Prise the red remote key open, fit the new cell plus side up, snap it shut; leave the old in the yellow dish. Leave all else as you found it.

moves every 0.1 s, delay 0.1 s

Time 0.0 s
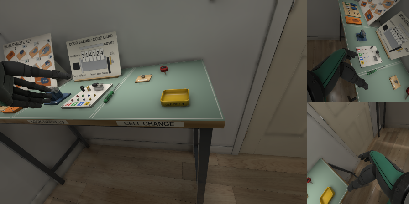C534 R559522283467557575594530518096t515488623i521606624m504606625r487607622l472604602e617521204 L431524323542561567590465476096t515512623i521394624m504394625r487393622l472396602e374522236 E527513

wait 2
L499499499499499500500
L497499499499498501500e501495498
L496499499498497501500e502490496
L495498498497496501500e503486495
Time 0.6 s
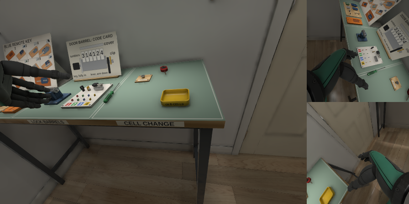C534 R559522283467557575594530517096t515488623i521606624m504606625r487607622l472604602e617521204 L429524322539563567591465479096t515512623i521394624m504394625r487393622l472396602e374521236 E527513

L495496497496495502500e504483496
L494495497496494503500e506480497
L496495497495494504500e508476497
L498493497495494504500e510472498
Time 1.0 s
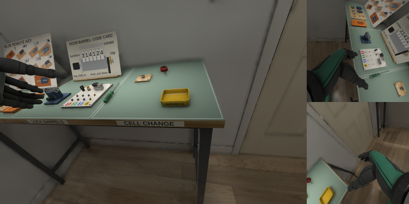C534 R559522283467557575594530517096t515488623i521606624m504606625r487607622l472604602e617521204 L427523321531569566594468489096t515512623i521394624m504394625r487393622l472396602e376512234 E527513

L501492497494494505500e512469501
L506491498494494505500e515467504
L511492498494495506500e518466507
L516492499494496507500e521465510
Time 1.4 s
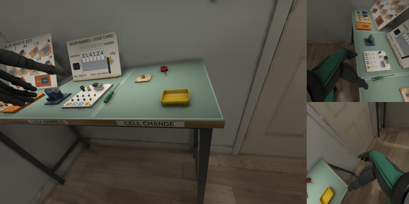C534 R559522283467557575594530517096t515488623i521606624m504606625r487607622l472604602e617521204 L429520320522575562597474498096t515512623i521394624m504394625r487393622l472396602e382499236 E527513

L522492499494498507500
L527495499493499507500
L532498500493500507500
L536501500493501507500e530473524
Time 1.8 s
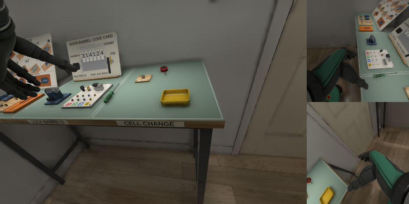C534 R559522284468557575594530517096t515488623i521606624m504606625r487607622l472604602e617521204 L439518319512583555599484503096t515512623i521394624m504394625r487393622l472396602e393485242 E527513

L538504499492503507500e529478528
L539508497492504506500e529482529
L539510496492504505500e529485528
L539512495491505504500e528490528
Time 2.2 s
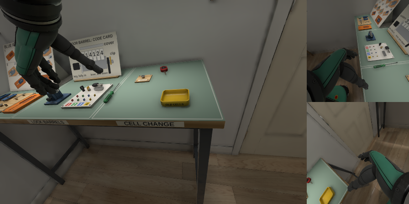C534 R559522284467557575594530517096t515488623i521606624m504606625r487607622l472604602e617521204 L454522318505589545600494500096t515512623i521394624m504394625r487393622l472396602e406477254 E527513

L536513494491505504500e526493526
L532514493492505503500e524496523
L528513492493504502500e520498521
L523511493494504502500e517500518
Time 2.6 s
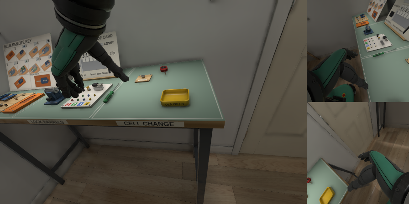C534 R559522283467557575594530517096t515488623i521606624m504606625r487607622l472604602e616521204 L467527315503594535600499494096t515512623i521394624m504394625r487393622l472396602e416475263 E527513

L518508494495503501500e513500514
L513507495496502501500e509501510
L507504497498501500500
hold
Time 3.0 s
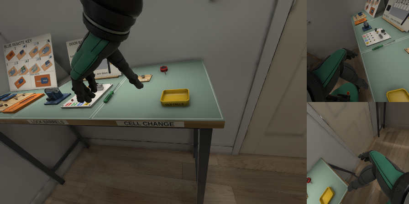C534 R559522283467557575594530517096t515488623i521606624m504606625r487607622l472604602e616521204 L473530313502596529600500491096t515512623i521394624m504394625r487393622l472396602e420475268 E527513

L500499500
hold
hold
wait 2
R498501499499499501500
